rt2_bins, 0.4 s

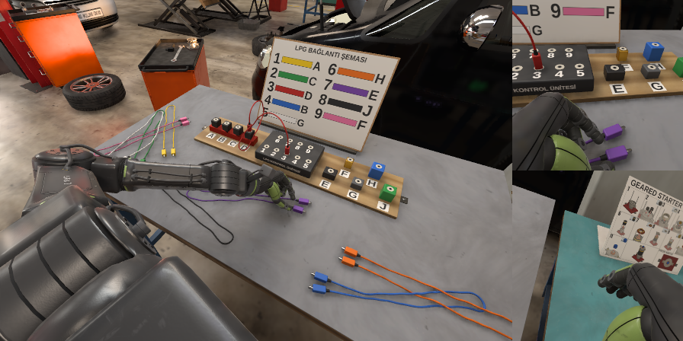R 495 -393 1036, 4 17 -98, 98 -17 1, 96, tips 15 -12 123, 21 106 124, 4 106 125, -13 107 122, -28 104 102. L 440 246 855, 22 -60 -77, -94 -34 0, 11, tips 15 -28 124, 15 -65 125, 6 -44 74, -10 -40 66, -22 -40 59. Base. Head 42 45. Camera 82 54 1376, 53 47 -71, 66 -75 0

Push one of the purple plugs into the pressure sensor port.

0 128 128 128 128 128 128 0 128 128 128 128 128 128 128 128 128 128 128 128 128 128 128 132 119 116 128 128 127 225 128 128 128 128 128 128 128 128 128 128 128 128 128 128 128 128 128 128 128 128
